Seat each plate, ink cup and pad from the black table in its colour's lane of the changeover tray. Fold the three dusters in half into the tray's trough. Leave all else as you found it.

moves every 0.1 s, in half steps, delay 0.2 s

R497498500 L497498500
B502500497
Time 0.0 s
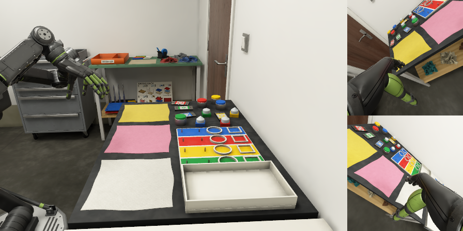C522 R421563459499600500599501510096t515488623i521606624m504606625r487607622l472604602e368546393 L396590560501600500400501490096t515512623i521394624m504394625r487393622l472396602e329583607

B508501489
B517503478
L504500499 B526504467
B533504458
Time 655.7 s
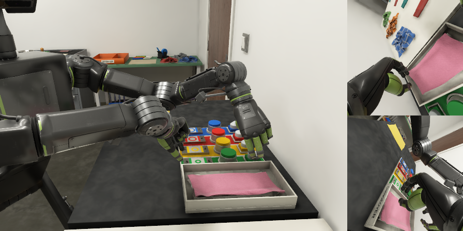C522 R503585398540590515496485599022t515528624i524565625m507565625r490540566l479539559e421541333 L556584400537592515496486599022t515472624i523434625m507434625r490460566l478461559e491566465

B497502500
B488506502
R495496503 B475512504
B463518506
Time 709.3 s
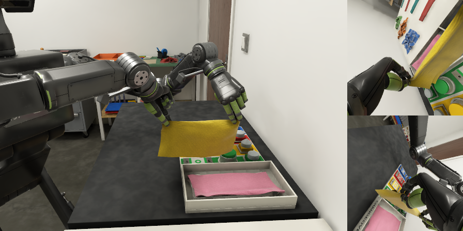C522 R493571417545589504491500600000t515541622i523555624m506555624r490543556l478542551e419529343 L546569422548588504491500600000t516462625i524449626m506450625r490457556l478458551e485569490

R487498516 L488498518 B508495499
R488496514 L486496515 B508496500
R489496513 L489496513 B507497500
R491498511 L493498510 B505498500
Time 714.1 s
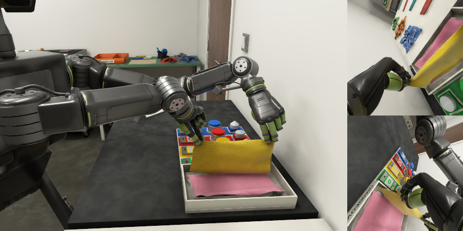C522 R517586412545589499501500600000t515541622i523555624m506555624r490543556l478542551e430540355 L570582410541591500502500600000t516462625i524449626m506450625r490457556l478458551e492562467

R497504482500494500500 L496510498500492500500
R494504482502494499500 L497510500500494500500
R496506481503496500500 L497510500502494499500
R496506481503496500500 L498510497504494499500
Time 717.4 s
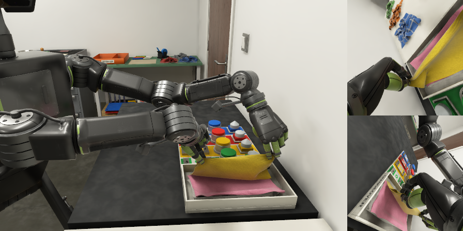C522 R518592398544589513490490599000t515541622i523555624m506555624r490543556l478542551e429548352 L570591405540591514490489599000t516462625i524449626m506450625r490457556l478458551e491564462

R494504492504500499500 L495500489503500498500
R494504492 L495502489503500498500
R494504492503500500500 L496504491504500499500
R494502492504502499500 L496502491504502499500
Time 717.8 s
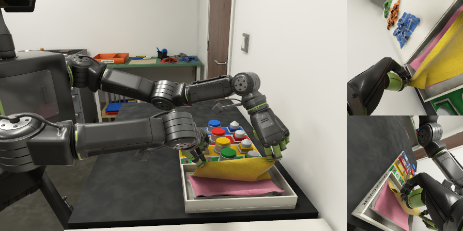C522 R518594396544588516490488599000t515541622i523555624m506555624r490543556l478542551e429550351 L570592402541590517490486599000t516462625i524449626m506450625r490457556l478458551e491563459

R494504492 L496502491
R494504492503500498500 L495502489503502498500
R494504492504500499500 L496504491
R494504492504502499500 L496504491504500499500
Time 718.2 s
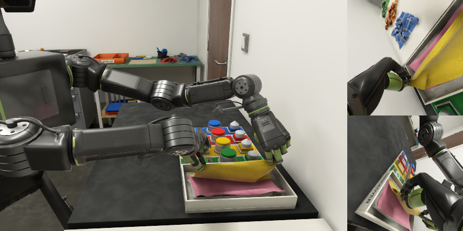C522 R517595395545588518490485598000t515541622i523555624m506555624r490543556l478542551e428551349 L570593400542589519491484598000t516462625i524449626m506450625r490457556l478458551e491562456

R496504491 L496502491504500499500
R495504493503502498500 L495502489503502498500
R495504493 L496504491503502498500
R495506493504500499500 L496504491
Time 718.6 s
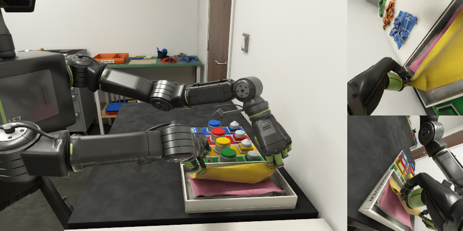C522 R517596393545587520492482598000t515541622i523555624m506555624r490543556l478542551e427553348 L570594398542588521492481598000t516462625i524449626m506450625r490457556l478458551e491562454

R494504492504500499500 L497502490503502498500
R495504493503502498500 L497502490504502499500
R494504492503502498500 L496502491
R494506492504502499500 L494504492503500498500
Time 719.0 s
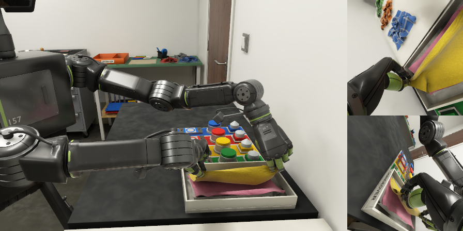C522 R517598392546586522492480598000t515541622i523555624m506555624r490543556l478542551e427555347 L570596396543587523493478597000t516462625i524449626m506450625r490457556l478458551e490560451

R495506493 L496506491503502498500
R495506493504502499500 L496506491504502499500
R495504493 L496504491
R495504493503500498500 L494502492503500498500
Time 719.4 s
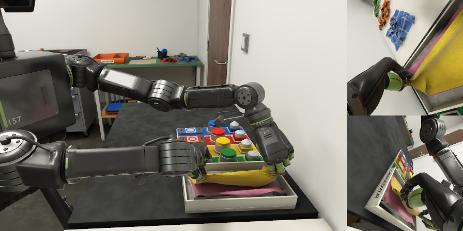C522 R517600390547585524493477597000t515541622i523555624m506555624r490543556l478542551e426557346 L570597394544587524494476597000t516462625i524449626m506450625r490457556l478458551e490559448

R494506495503500498500 L494502492505502497500
R494506495504502499500 L495506493
R494506495503502498500 L495506493503502498500
R495506493503502498500 L495506493503502498500
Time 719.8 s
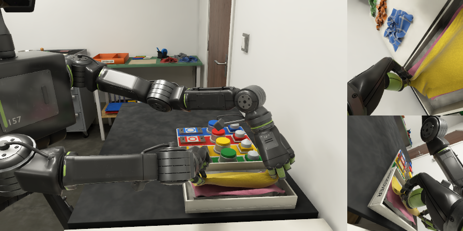C522 R517602389547584525494475597000t515541622i523555624m506555624r490543556l478542551e425558346 L570599392545585526494473596000t516462625i524449626m506450625r490457556l478458551e490559446

R495506493504502499500e501500502 L494504492503502498500
R495506493504502499500 L494506492503502498500
R495504493503502498500 L495506493505502497500
R494506495503502498500 L495504493
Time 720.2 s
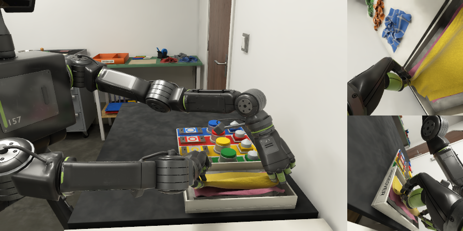C522 R517604388549583527495472596000t515541622i523555624m506555624r490543556l478542551e425559345 L570601390546584528495471596000t516462625i524449626m506450625r490457556l478458551e489559443

R494506495503500498500 L495504493503502498500
R495506496504500499500 L494506492503502498500
R495506496504502499500 L494506495503502498500
L495502496
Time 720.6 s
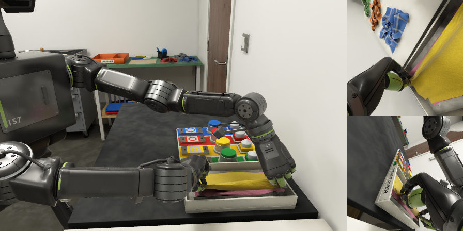C522 R517605386550582529495469595000t515541622i523555624m506555624r490543556l478542551e424561344 L570603388548583530496468595000t516462625i524449626m506450625r490457556l478458551e488558440

hold
hold
hold
hold
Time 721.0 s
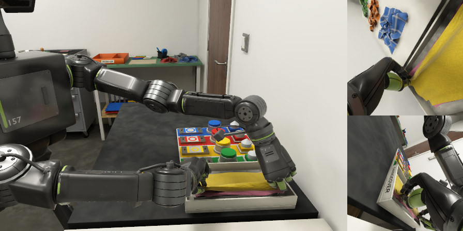C522 R517606386550581530496468595000t515541622i523555624m506555624r490543556l478542551e424562344 L570603388548582530496467594000t516462625i524449626m506450625r490457556l478458551e488557439

hold
L494498502
L493498505
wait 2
L496496501
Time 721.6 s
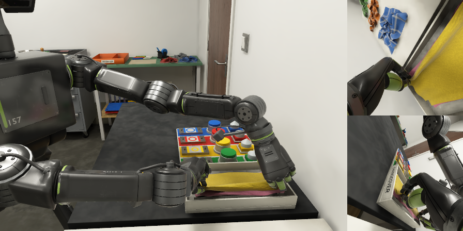C522 R517606386550581530496468595000t515541622i523555624m506555624r490543556l478542551e424562344 L570604388548582530496467594000t516462625i524449626m506450625r490457556l478458551e488558440

hold
Rt501501500i500501500m500499500r500500501l500500501 Lt500490496i499504498m500502498r500500501l500500501
R496498501t500494501i501506501m500506501r500499502l500500503 L494496502t500500498i500495500m501493499r500502504l500500503
Rt500486502i501511501m500511501r500498505l501498506 Lt499510499i501486501m501485500r500502508l500501505
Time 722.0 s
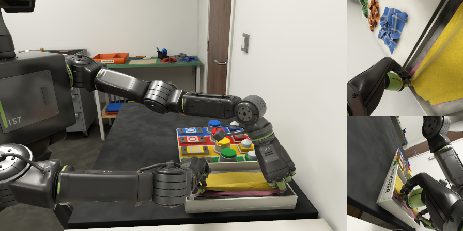C522 R517606386550581530496468595000t515541622i523555624m506555624r490543556l478542551e424562344 L570604388548582530496467594000t516462625i524449626m506450625r490457556l478458551e488558440

Rt500485502i501511501m500512501r500498508l501498507 Lt499513500i501484500m500484500r500502508l501502504
R496496501i500508501 Lt499513501i499487500m500487501l501501503
Rm500504500r500499505l500499503 Li499493499r500501503l500500502
Rr500500502 Ll500500502
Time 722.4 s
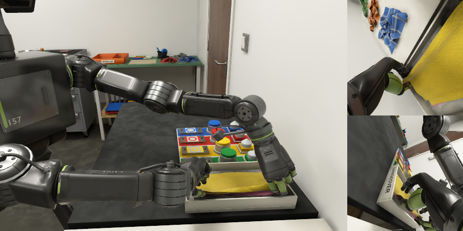C522 R517606386550581530496468595024t515527624i524567625m506567625r490540564l479539558e424562344 L570603388549582530496467594023t515472624i525434626m506434625r490459564l478460556e488558440

Li500499500r500500501
hold
Ll500500501
hold
R496496501 L495496503
R495496503 Ll501501501
L495496503
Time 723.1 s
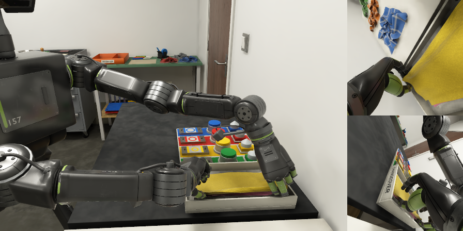C522 R517606386550581530496468595028t515526624i524568626m506568625r490540566l478539559e424562344 L570603388549582530496467594029t515475625i524431626m506431625r490460566l478460559e488558440

R493494500 L494494502
R492490499 L491490501
R489486495 L488484496
R487482495 L485480496
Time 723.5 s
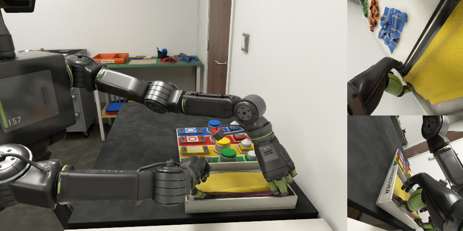C522 R517606387550581530496468595028t515526624i524568626m506568625r490540566l478539559e423562343 L570603389549582530496467594029t515475625i524431626m506431625r490460566l479461559e488559441

R484476494 L483478493
R481474491 L483476493
R479472491 L481472491
R479472491 L479470491
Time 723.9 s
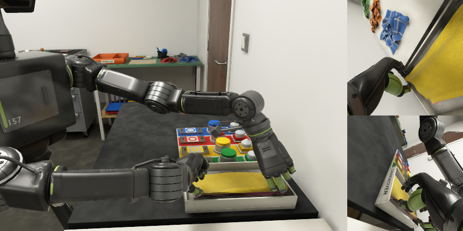C522 R515602386550581530496468595028t515526624i524568626m506568625r490540566l478539559e421561339 L568600388549582530496467594029t515475625i524431626m506431625r490460566l479461559e488559442

R479468498498498501500 L476468497497498502500
R476464507492498503500 L475468510492498506500
R472464515487498506500 L474468519489498508500
R471464518489498508500 L474468519487498509500
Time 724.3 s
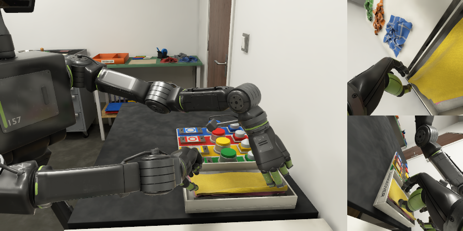C522 R511597384550582529496469595028t515526624i524568626m506568625r490540566l478539559e418558333 L564594386548583530496468595029t515475625i524431626m506431625r490460566l479461559e489560444

R471466518489498508500 L473468517487498509500
R472466515487500506500 L473468517489496508500
R473464514487500506500 L472468515489496508500
R472464515489498508500 L473468514487498509500
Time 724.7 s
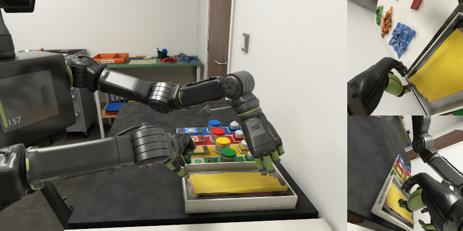C522 R505590387545586522496477597028t515526624i524568626m506568625r490540566l478539559e417550329 L559588389543588522497477597029t515475625i524431626m506431625r490460566l479461559e490563452

R478474511492498506500 L479476512490498507500e502500523
R489486505
hold
R498500497500500500500
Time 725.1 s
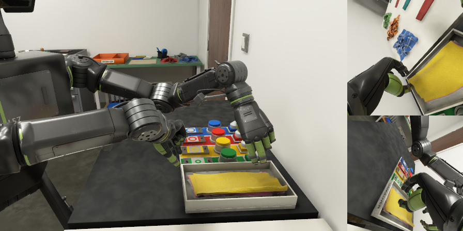C522 R500583390541590515496486599028t515526624i524568626m506568625r490540566l478539559e417540328 L553582392537592515495486599029t515475625i524431626m506431625r490460566l479461559e491564458

L497496500
hold
R497496502
L497496500
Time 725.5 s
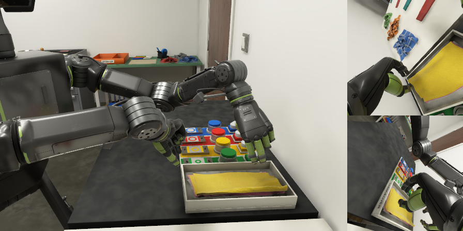C522 R500583390541590515496486599028t515526624i524568626m506568625r490540566l478539559e417541328 L553582392537592515495486599029t515475625i524431626m506431625r490460566l479461559e491564458

L499496498
R497498500
hold
hold
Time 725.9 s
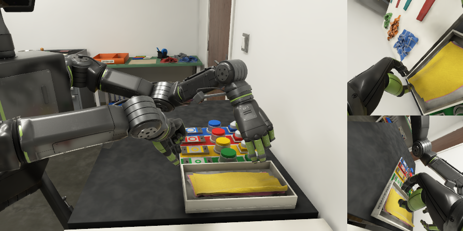C522 R500583390541590515496486599028t515526624i524568626m506568625r490540566l478539559e417540328 L554582392537592515495486599029t515475625i524431626m506431625r490460566l479461559e491564458

R492496499t500493500i500507500m500507500 L497498500497494500500t500506500i500493500m500493500
R485496496498502501500t500489500i500511500m500511500 L502500499496486501500t500510500i500489500m500489500
R483496493498506504500 L503502498494478502500
R480494492498506504500 L502502496492474503500
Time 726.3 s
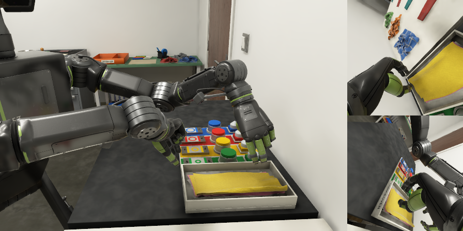C522 R499583390540590514497486599038t515521624i524574626m506574625r490540566l478539559e416540327 L554582392536592515490487599039t514480625i524426626m507426625r490460566l479461559e491564458

R477494489500506503500 L504504495492472503500
R476496487500506503500 L505504497492472503500
R477496489498506504500 L505504497492470503500
R476494490497506502500 L505504497491470501500
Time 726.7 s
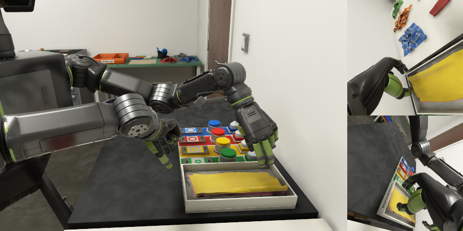C522 R495582387539592511502487599049t515515624i524579626m506579625r490540566l478539559e413538323 L555583391530594517471492595050t514485625i524421626m507420625r490460566l479461559e490566457

R476494490497506502500 L505502497491470501500
R477494489498506504500 L505502497492470503500
R477494489498506504500 L505502497492470503500
R477496489500508503500 L505504497492470503500
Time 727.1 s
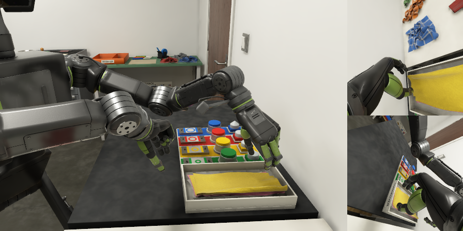C522 R491582385537593507507490599049t515515624i524579626m506579625r490540566l478539559e409534320 L557585391524596517450498586050t514485625i524420626m507420625r490460566l479461559e489568456

R476496490500506503500 L505504497492470503500
R476494490498506504500 L505504497494470502500
R477494489498506504500 L503504498493470500500
R477494489498506504500 L503504498491470501500
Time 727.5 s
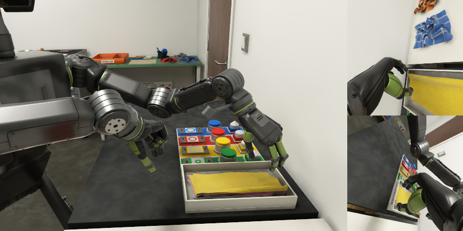C522 R486581382535594504512491599049t515515624i524579626m506579625r490540566l478539559e406531317 L559586390518597516431501573050t514485625i524420626m507420625r490460566l479461559e488568453

R477496489498506504500 L506504498492470503500
R477496492497506502500 L506504498492470503500
R477494489497506502500 L505502497492472503500
R476494490498506504500 L503504498492470503500
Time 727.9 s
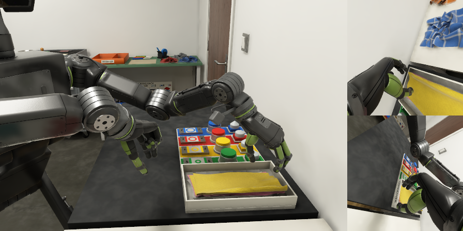C522 R482581380533595501517493598049t515515624i524579626m506579625r490540566l478539559e402528315 L560588389512598513417503555050t514485625i524420626m507420625r490460566l479461559e488569450

R477496489500508503500 L505502497491470501500
R479496491500508503500 L505504497491470501500
R477496492498506504500 L506502498492470503500
R477494489498506504500 L504504499492470503500
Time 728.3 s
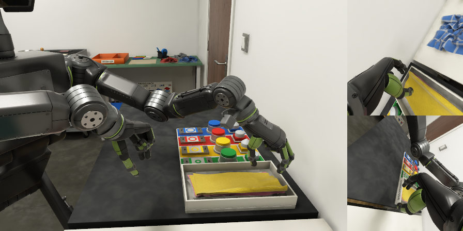C522 R478580377531595498522494597049t515515624i524579626m506579625r490540566l478539559e399526313 L561589389508599509407504538050t514485625i524420626m507420625r490460566l479461559e487569448

R477494489498506504500 L503504498492470503500
R476496490498506504500 L504504499492470503500
R479496491497506502500 L506504498492470503500
R479496491497506502500 L504506499494472502500
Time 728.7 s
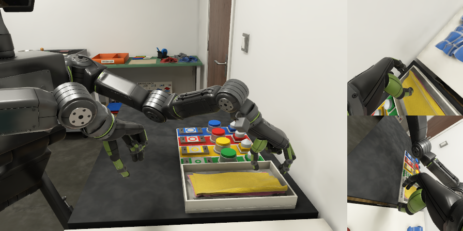C522 R473579375527596495527497596049t515515624i524579626m506579625r490540566l478539559e394522311 L563591388503600504401503512050t514485625i524420626m507420625r490460566l479461559e486567442

R480494492498506504500 L502516499496480501500
R481494494500506503500 L500528500497490500500
R485496493500504503500 L498532501497496500500
R489498495498502501500 L497526502
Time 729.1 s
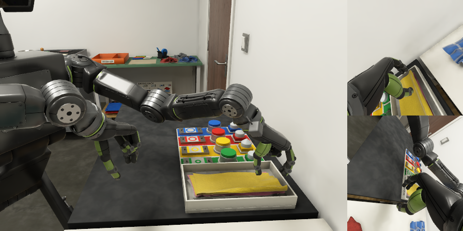C522 R469579372525596493532499595049t515515624i524579626m506579625r490540566l478539559e391519310 L564595387502600500400502497050t514485625i524420626m507420625r490460566l479461559e485566439

L497512502500500500500
L498502501
hold
hold
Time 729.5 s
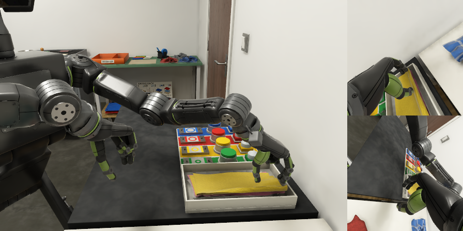C522 R468579372525597492532500595049t515515624i524579626m506579625r490540566l478539559e390519309 L564599387502600500400502496050t514485625i524420626m507420625r490460566l479461559e485568440

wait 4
L498500501
hold
hold
hold
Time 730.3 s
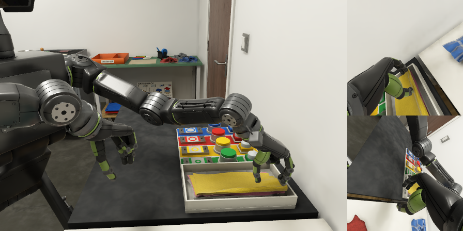C522 R468579372525597492532500595049t515515624i524579626m506579625r490540566l478539559e390519309 L564599387502600500400502496050t514485625i524420626m507420625r490460566l479461559e484568439

L496498501
L497504502
L497508502
L498510501
L498508501
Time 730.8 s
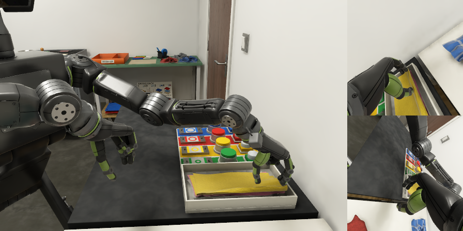C522 R468579372525597492532500595049t515515624i524579626m506579625r490540566l478539559e390519309 L564600387502600500400502496050t514485625i524420626m507420625r490460566l479461559e484569440

L498508501
L498508501
L496508501
L496508501
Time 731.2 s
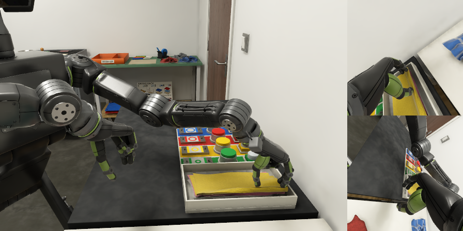C522 R468579372525597492532500595049t515515624i524579626m506579625r490540566l478539559e390519309 L565603387502600500400502496050t514485625i524420626m507420625r490460566l479461559e484569439

L498510501
L498510501
L497508502
L497508502
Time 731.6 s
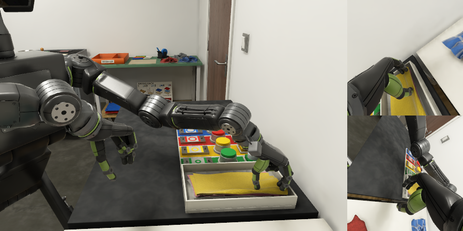C522 R468579372525597492532500595049t515515624i524579626m506579625r490540566l478539559e390519309 L565605387502600500400502496050t514485625i524420626m507420625r490460566l479461559e484570439

L498508501
L498506501
L498504501
L497504502
